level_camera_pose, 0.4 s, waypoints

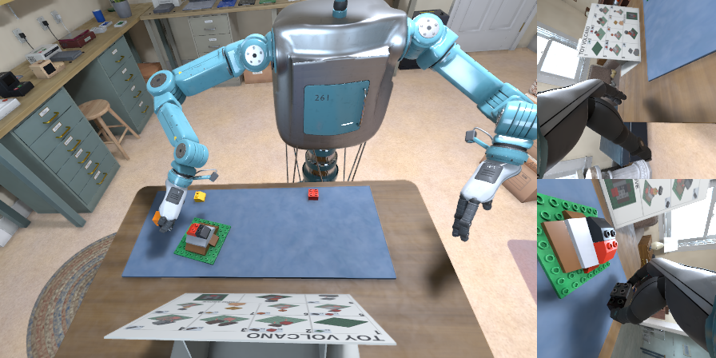R -353 609 419, -57 82 6, -10 0 -99, 28, tips 15 16 124, 15 73 125, 6 45 63. L 420 529 328, 20 94 -28, 81 0 58, 96, tips 15 12 123, 21 -106 124, 4 -106 125. Base. Camera 685, -6 73 68, 100 9 0
R412652355443582506490500401028t500500500i500500500m500500500 L605632332520594472581500558096t500500500i500500500m500500500 B500500500

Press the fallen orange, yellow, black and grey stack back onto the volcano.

R412650355447584506489500401012t501516498i502484497
